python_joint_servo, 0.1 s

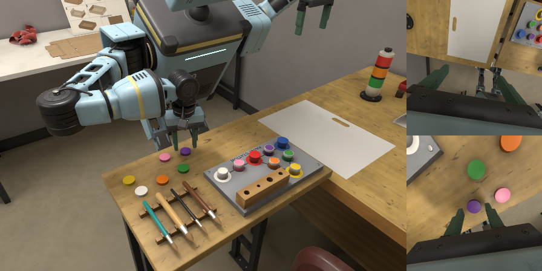R joints 119 54 -87 139 -90 92 -75, 350 -201 32, 0 -1 -100, -34 -94 1, 48. L joints 8 126 60 111 134 -103 52, 367 285 316, 0 0 -100, 0 -100 0, 110. Torso joints 358. Base. Camera 990 -564 610, -67 45 -59, 56 83 0
right.servo_j([2.069, 0.938, -1.525, 2.422, -1.572, 1.609, -1.312])
right.gripper.move(0.048)
left.servo_j([0.148, 2.205, 1.044, 1.943, 2.339, -1.796, 0.913])
left.gripper.move(0.110)
torso.move(0.358)
base.move(0.000, 0.000, 0.000)

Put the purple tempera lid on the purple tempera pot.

right.servo_j([2.049, 0.937, -1.538, 2.420, -1.602, 1.599, -1.314])
